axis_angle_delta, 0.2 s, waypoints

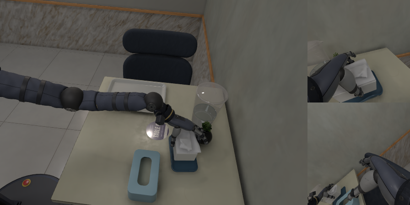R 533 -148 276, 61 75 -26, 77 -63 0, 96, tips 15 -12 123, 21 106 124, 4 106 125, -13 107 122, -28 104 102. L 810 229 96, 22 -40 -89, -97 -17 -17, 95, tips -3 6 121, 21 -122 114, 3 -87 125, -14 -87 121, -29 -120 90. Camera 695 -185 764, -4 68 -73, 99 11 4

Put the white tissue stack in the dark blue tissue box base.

right position: 0.0 0.0 0.0
left position: -0.1 -0.1 -0.1; gripper: 8.1; thumb: -0.1 -2.2 0.1; index: 0.0 0.0 0.0; middle: 0.1 1.2 -0.2; ring: 0.1 1.3 -0.1; little: 0.0 0.0 0.0
